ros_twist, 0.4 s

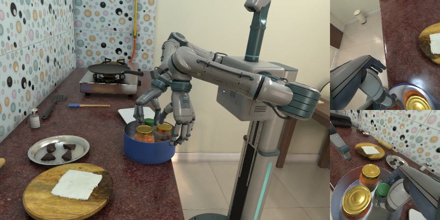R 545 159 99, -6 31 -95, 99 16 -1, 32, tips 15 20 122, 21 68 123, 4 66 123, -12 59 119, -27 61 108. L 514 314 141, 25 -36 -90, 23 -88 42, 74, tips 15 -3 122, 21 -92 122, 4 -92 123, -13 -92 119, -28 -93 103. Camera 727 994 501, -26 -89 -37, -97 25 7

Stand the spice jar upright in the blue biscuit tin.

right_twist: {linear: {x: 0.000, y: 0.000, z: -0.010}, angular: {x: 0.00, y: 0.00, z: 0.00}}
right_gripper: {position: 0.016}
right_thumb: {thumb_x: 0.001, thumb_y: -0.013, thumb_z: 0.005}
right_index: {index_x: 0.001, index_y: 0.010, index_z: 0.001}
right_middle: {middle_x: 0.001, middle_y: 0.004, middle_z: 0.003}
right_ring: {ring_x: 0.000, ring_y: 0.000, ring_z: 0.000}
right_little: {little_x: 0.000, little_y: 0.000, little_z: 0.000}
left_twist: {linear: {x: 0.000, y: 0.000, z: 0.000}, angular: {x: 0.00, y: 0.00, z: 0.00}}
left_gripper: {position: 0.074}
left_thumb: {thumb_x: 0.000, thumb_y: 0.000, thumb_z: 0.000}
left_index: {index_x: 0.000, index_y: 0.000, index_z: 0.000}
left_middle: {middle_x: 0.000, middle_y: 0.000, middle_z: 0.000}
left_ring: {ring_x: 0.000, ring_y: 0.000, ring_z: 0.000}
left_little: {little_x: 0.000, little_y: 0.000, little_z: 0.000}
